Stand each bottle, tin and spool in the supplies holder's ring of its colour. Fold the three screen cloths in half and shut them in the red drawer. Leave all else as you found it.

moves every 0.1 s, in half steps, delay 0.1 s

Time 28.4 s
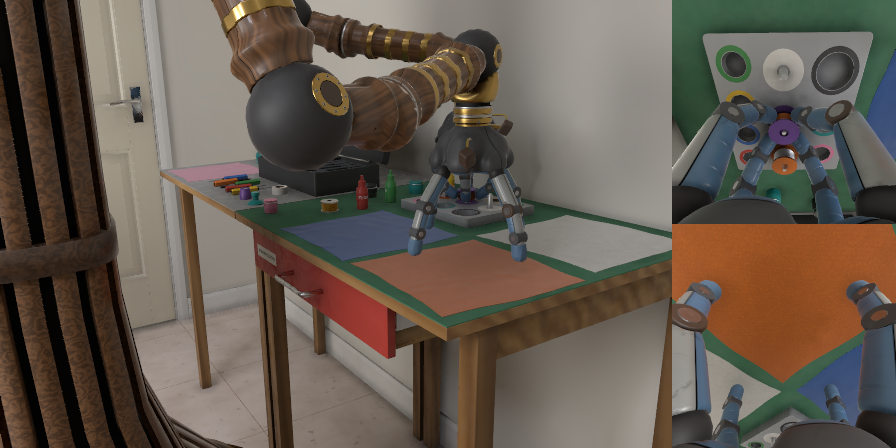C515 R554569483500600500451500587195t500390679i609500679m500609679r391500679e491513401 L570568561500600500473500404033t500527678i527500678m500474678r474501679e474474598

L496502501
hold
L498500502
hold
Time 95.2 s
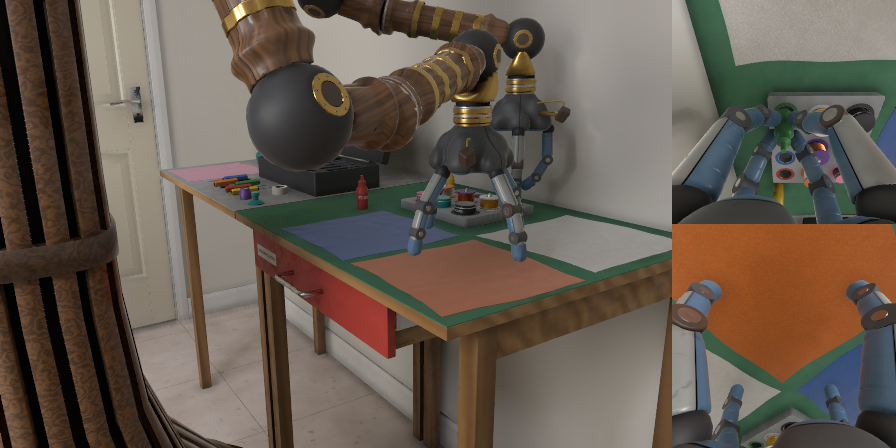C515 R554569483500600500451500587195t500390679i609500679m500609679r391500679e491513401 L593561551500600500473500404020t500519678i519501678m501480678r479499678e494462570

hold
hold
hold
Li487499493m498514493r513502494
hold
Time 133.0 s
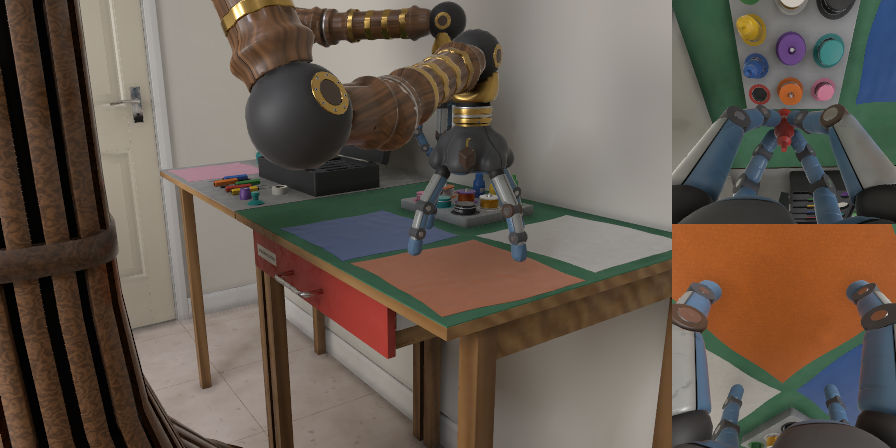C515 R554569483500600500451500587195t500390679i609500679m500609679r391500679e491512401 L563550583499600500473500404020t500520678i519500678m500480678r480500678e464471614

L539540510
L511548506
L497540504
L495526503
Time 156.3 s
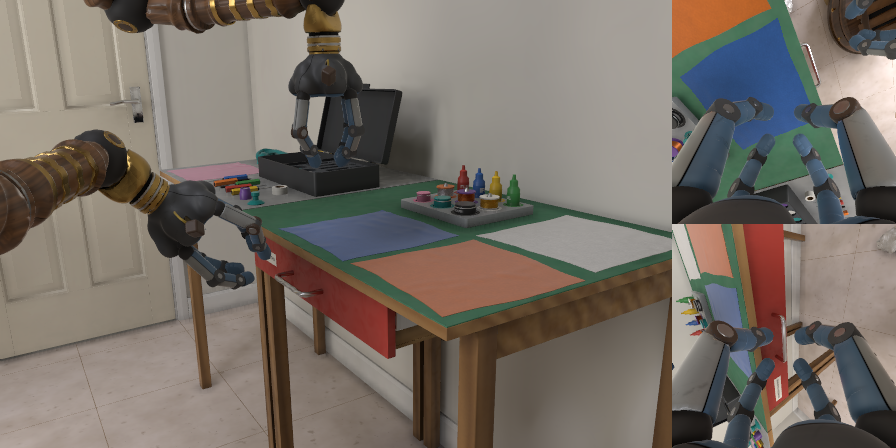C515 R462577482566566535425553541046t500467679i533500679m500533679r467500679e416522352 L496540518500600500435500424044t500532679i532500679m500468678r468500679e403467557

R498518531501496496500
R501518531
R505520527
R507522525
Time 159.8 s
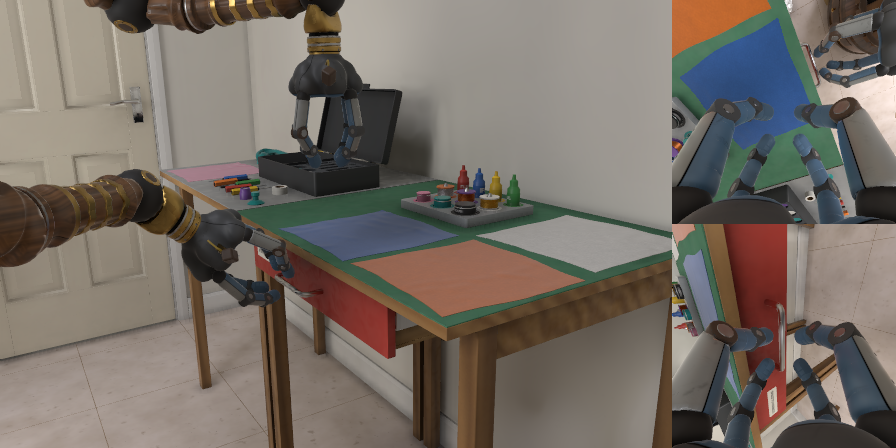C515 R470591497567564537426555539046t500467679i533500679m500533679r467500679e408526370 L496540518500600500435500424044t500532679i532500679m500468678r468500679e403467557

R510510504
R511510502
R510508504
R509508505
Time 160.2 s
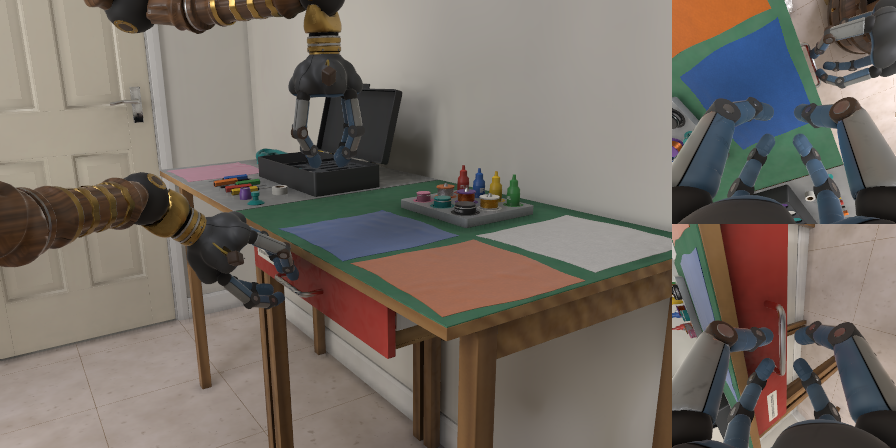C515 R472593498567564537426555539046t500467679i533500679m500533679r467500679e407526371 L496540518500600500435500424044t500532679i532500679m500468678r468500679e403467557

R509508505
R509510505
R510510504500500503500
R510510504
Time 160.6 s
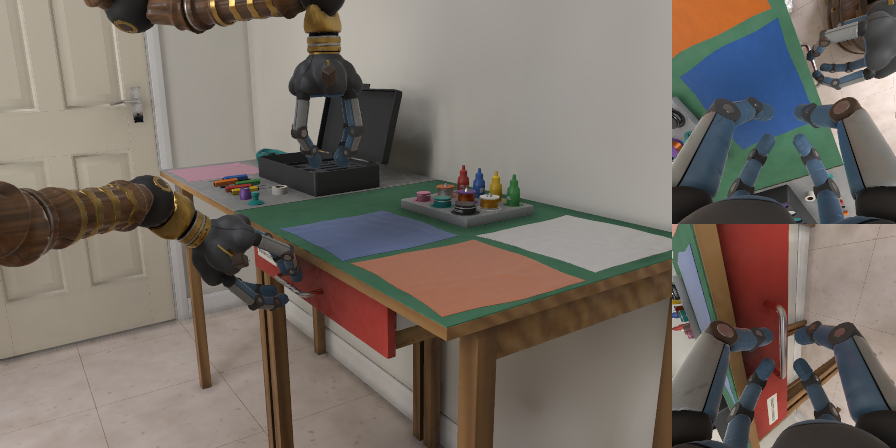C515 R474594500567564537426554539046t500467679i533500679m500533679r467500679e406526373 L496540518500600500435500424044t500532679i532500679m500468678r468500679e403467557

R509508505
R509508505
R510508504
R510508504
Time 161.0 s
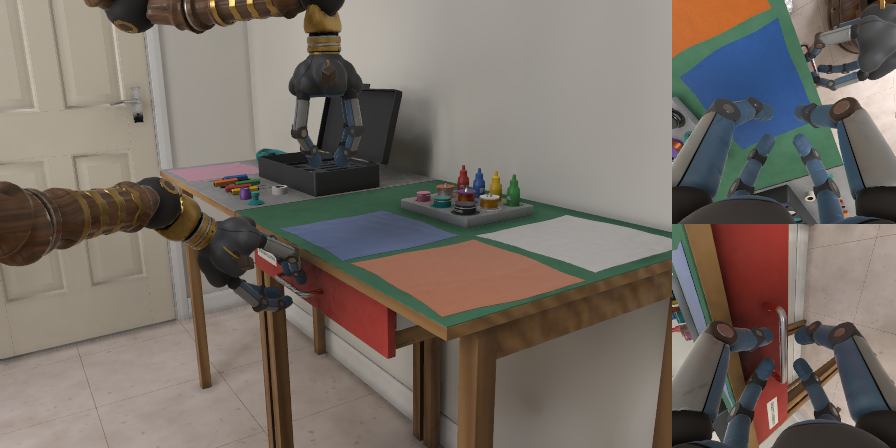C515 R475596501566565537425554539046t500467679i533500679m500533679r467500679e406526375 L496540518500600500435500424044t500532679i532500679m500468678r468500679e403467557

R509508502
hold
R503504500
R503504500
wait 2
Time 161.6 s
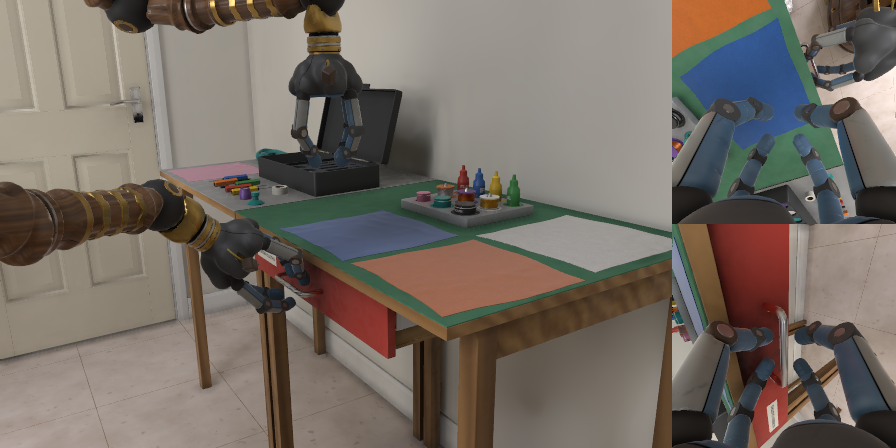C515 R476597502566565537425554539046t500467679i533500679m500533679r467500679e405526377 L496540518500600500435500424044t500532679i532500679m500468678r468500679e403467557

hold
Rt500505500i495500500m500496500r505500500
hold
Rt500505500i495500500m500495500r505500500
Rt500505500i495500500m500495500r505500500
Rt500505500i495500500m500495500r505500500
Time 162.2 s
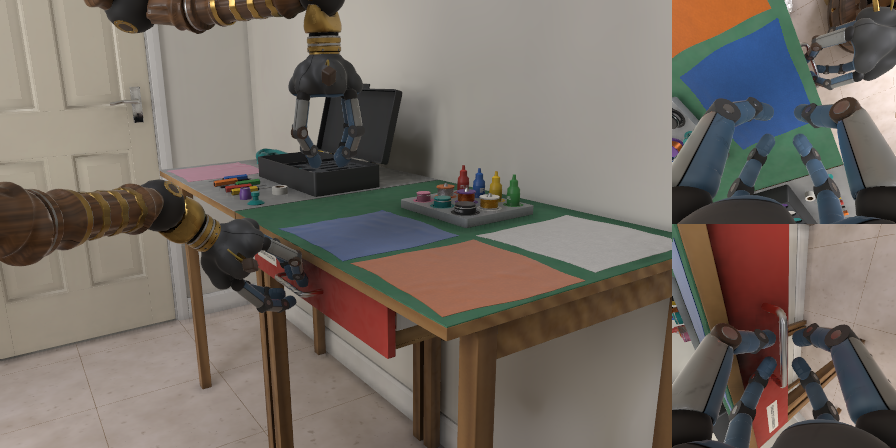C515 R476597502566565537425554539037t500472679i528500679m500529679r472500679e405526377 L496540518500600500435500424044t500532679i532500679m500468678r468500679e403467557

Rt500505500i495500500m500495500r506500500
Rt500505500i495500500m500495500r506500500
Rt500505500i495500500m500495500r506500500
Rt500505500i495500500m500495500r506500500
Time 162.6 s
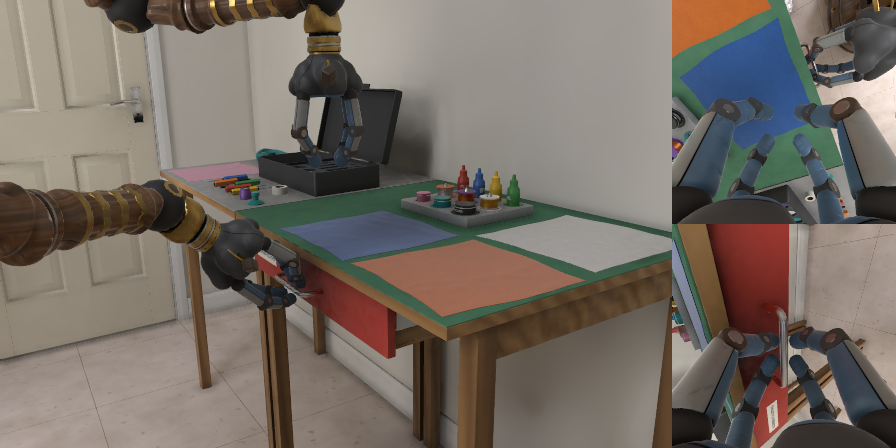C515 R476597502566565537425554539027t500478679i523500679m500524679r477500679e405526377 L496540518500600500435500424044t500532679i532500679m500468678r468500679e403467557

Rt500500499i494500500m500495500r506500500
Rt500499500i494500500m500495500
Ri494500500m500494500r501500499
Ri498500499m500494499
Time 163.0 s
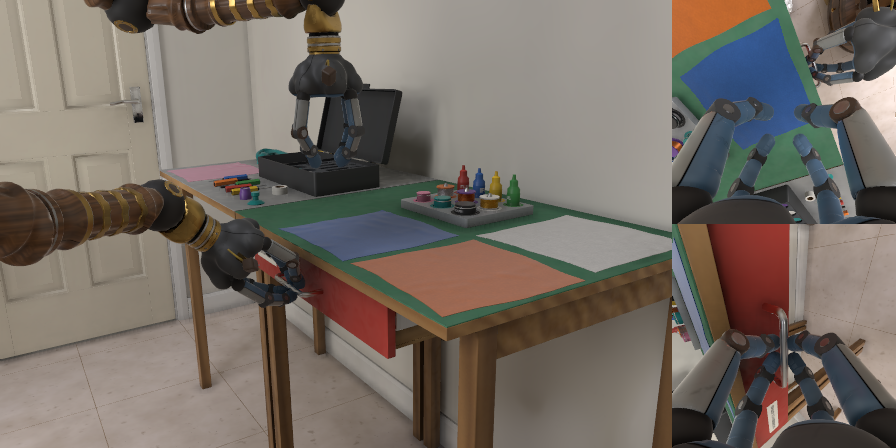C515 R476597502566565537425554539018t500480679i517500680m500518679r483500680e405526377 L496540518500600500435500424044t500532679i532500679m500468678r468500679e403467557

Rt500502499i496500498m500496498r506501498
Rt500508496i488500493m500489493r515501493
Rt500512494i483500490m500485490r520501489
Rt500511494i482499489m499483489r520501488
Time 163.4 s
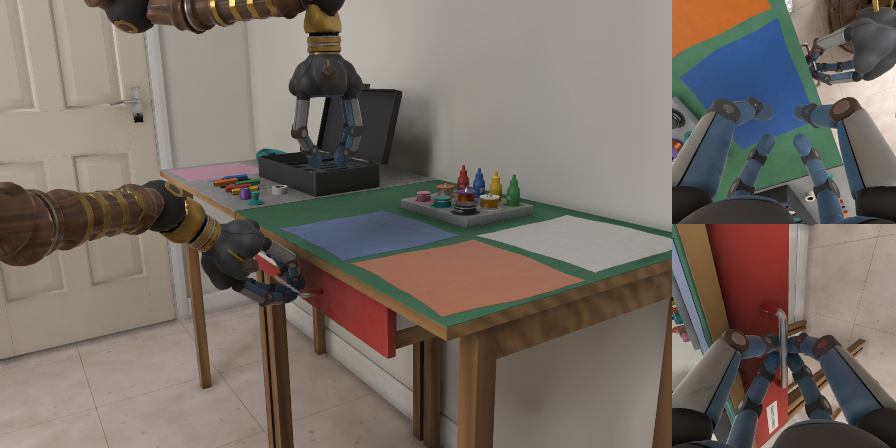C515 R477597502566565537425554539015t500480679i514501679m501514679r484499680e405526377 L496540518500600500435500424044t500532679i532500679m500468678r468500679e403467557

Rt500509494i481498488m498482488r517502489
Rt500509494i480499487m499481488
Rm500481488
hold
Rt500508496i482499489m500482489r515501491
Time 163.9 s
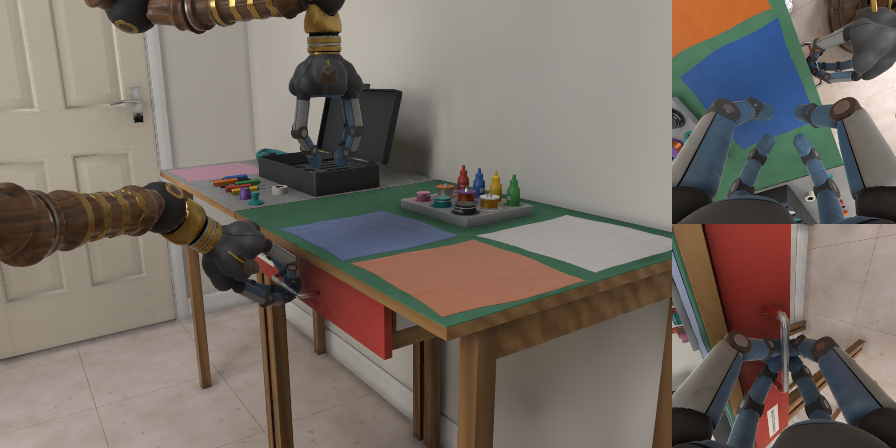C515 R477598502566565537425554539004t500488675i510501677m500511677r491500676e405526377 L496540518500600500435500424044t500532679i532500679m500468678r468500679e403467557

hold
Ri482499488
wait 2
R497494500
R494494497
R491496495
R488496495
R487494493
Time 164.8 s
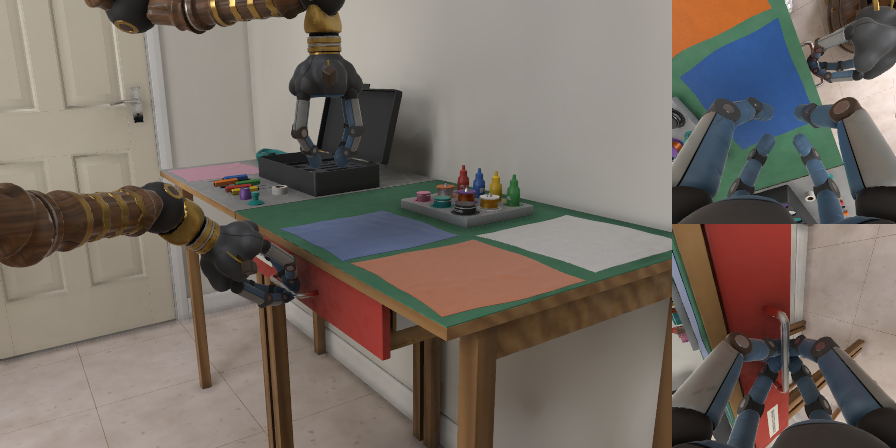C515 R476598501566565537425554539004t500488675i510501677m500511677r491500676e405526376 L496540518500600500435500424044t500532679i532500679m500468678r468500679e403467557

R487494493r514500491
R488496495
R490496493r517500489
R491494495
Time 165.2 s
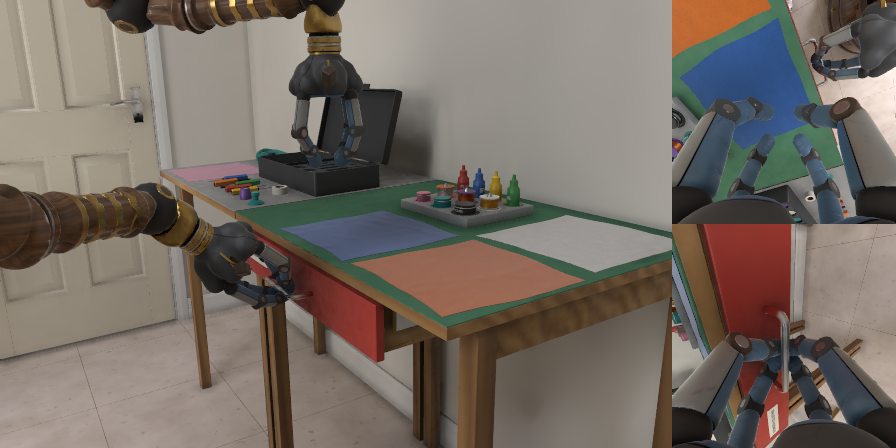C515 R474598500566565537425554539004t500488676i510501677m500511677r491500676e406526374 L496540518500600500435500424044t500532679i532500679m500468678r468500679e403467557

hold
hold
R496496499
R491496495m500482488
